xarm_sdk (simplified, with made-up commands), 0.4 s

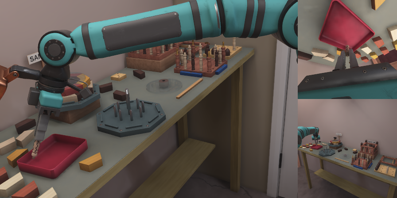R 618 746 940, 12 40 -91, -96 28 0, 13. Camera -127 950 1324, 73 -55 -41, -63 -77 -9
arm.set_servo_cartesian([618.1, 746.2, 939.6, -179.8, 24.9, -106.1])
arm.set_gripper_position(99)

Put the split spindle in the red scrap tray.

arm.set_servo_cartesian([613.4, 730.9, 918.9, -179.8, 24.9, -106.2])
arm.set_gripper_position(79)
